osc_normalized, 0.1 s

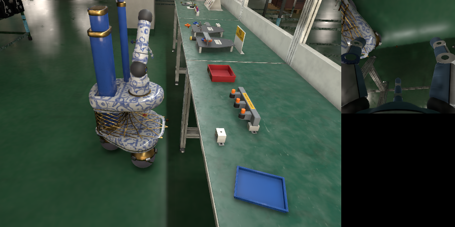R 20 460 642, 0 0 -100, 57 82 0, 142, tips 0 -82 146, 71 41 146, -71 41 147. Base. Camera 311 -1390 1362, -1 82 -57, 100 5 4

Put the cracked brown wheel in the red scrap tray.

[-0.001, 0.001, -0.057, 0.000, 0.000, 0.000, -1.00, 0.000, 0.000, 0.000, 0.000, 0.000, 0.000, 0.000, 0.000, 0.000, 0.000, 0.000, 0.000]
